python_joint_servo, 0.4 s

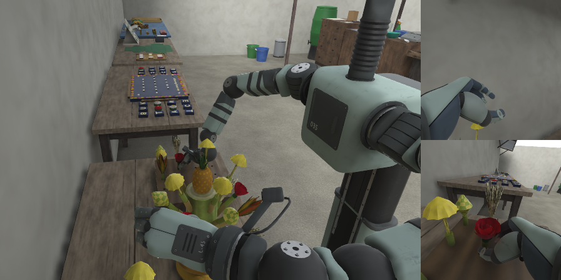R joints 65 59 58 84 32 62 53, 439 -518 766, 66 -18 -73, -26 -96 0, 9, tips 13 24 104, 13 54 105, 5 37 63, -8 33 55. L joints 125 67 42 85 -15 -28 -32, 610 292 1213, 27 -82 -50, -87 2 -50, 16, tips 13 -19 104, 13 -59 105, 6 -36 62, -9 -33 55. Torso joints 797. Base. Camera 626 618 1513, -25 -85 -47, -96 26 3
right.servo_j([1.127, 1.030, 1.017, 1.469, 0.555, 1.090, 0.925])
right.gripper.move(0.009)
right.move_thumb(0.013, 0.024, 0.104)
right.move_index(0.013, 0.054, 0.105)
right.move_middle(0.005, 0.037, 0.063)
right.move_ring(-0.008, 0.033, 0.055)
left.servo_j([2.183, 1.168, 0.737, 1.484, -0.261, -0.496, -0.553])
left.gripper.move(0.016)
left.move_thumb(0.013, -0.019, 0.104)
left.move_index(0.013, -0.059, 0.105)
left.move_middle(0.006, -0.036, 0.062)
left.move_ring(-0.009, -0.033, 0.055)
torso.move(0.797)
base.move(0.000, 0.000, 0.000)

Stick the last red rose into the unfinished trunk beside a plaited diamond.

right.gripper.move(0.001)
right.move_thumb(0.012, 0.029, 0.104)
right.move_index(0.013, 0.047, 0.105)
left.move_index(0.013, -0.060, 0.105)
left.move_middle(0.005, -0.037, 0.062)
